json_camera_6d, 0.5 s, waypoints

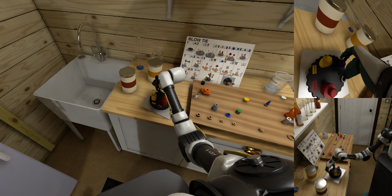R 85 -41 815, 2 67 74, -39 -68 62, 35, tips 15 22 124, 24 73 125, 6 72 125, -10 40 62, -22 40 55. Base. Head -21 48. Camera 1548, 0 -67 -75
{"arm": {"position": [0.085, -0.041, 0.815], "rotation": [-0.921, 0.299, -0.250, -0.390, -0.679, 0.622], "gripper": 0.035, "thumb": [0.015, 0.022, 0.124], "index": [0.024, 0.073, 0.125], "middle": [0.006, 0.072, 0.125], "ring": [-0.010, 0.040, 0.062], "little": [-0.022, 0.040, 0.055]}, "base": [0.000, 0.000, 0.000], "head": [-0.367, 0.839]}

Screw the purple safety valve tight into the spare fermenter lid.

{"arm": {"position": [0.084, -0.043, 0.815], "rotation": [-0.133, 0.737, -0.663, -0.991, -0.092, 0.096], "gripper": 0.028, "thumb": [0.015, 0.025, 0.124], "index": [0.023, 0.067, 0.125], "middle": [0.006, 0.068, 0.125], "ring": [-0.010, 0.040, 0.065], "little": [-0.021, 0.040, 0.060]}, "base": [0.000, 0.000, 0.000], "head": [-0.367, 0.839]}
